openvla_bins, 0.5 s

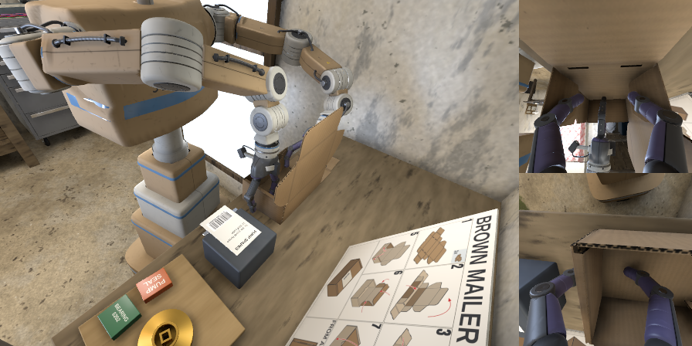R 8 77 668, -6 85 53, 63 -38 68, 57, tips 0 -39 145, 0 36 146. L 122 -12 754, -52 85 -1, 77 46 -45, 67, tips 0 43 146, 0 -41 146. Base. Camera 1357, 7 -75 -65

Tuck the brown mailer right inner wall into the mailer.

128 128 128 128 128 128 158 128 128 128 128 131 128 139 120 136 128 127 128 147 128 129 128 128 127 128 128 128 128
